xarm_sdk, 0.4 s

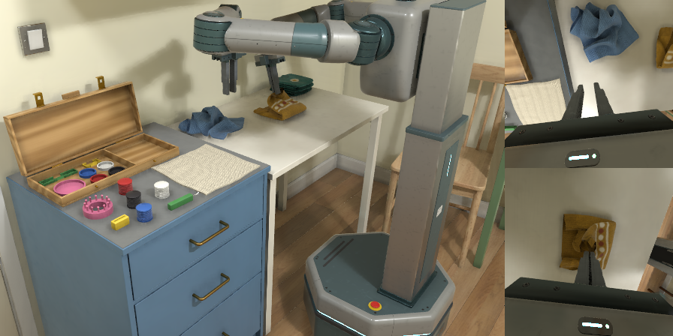R 607 -93 854, -30 0 -95, -95 4 30, 2. L 538 288 972, 0 1 -100, 0 -100 -1, 26. Base. Camera -596 1575 1548, 55 -69 -46, -78 -63 1
right.set_servo_cartesian([606.5, -93.2, 854.3, 162.7, -0.5, -92.3])
right.set_gripper_position(16)
left.set_servo_cartesian([537.7, 287.6, 972.1, -179.7, -0.1, -0.2])
left.set_gripper_position(171)
base.move(0.0, 0.0, 0.0)

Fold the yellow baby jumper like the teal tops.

right.set_servo_cartesian([623.6, -94.2, 839.1, 161.2, -0.6, -92.2])
right.set_gripper_position(0)
left.set_servo_cartesian([537.6, 287.6, 972.1, -179.7, -0.1, -0.2])
base.move(0.1, 0.0, 0.0)
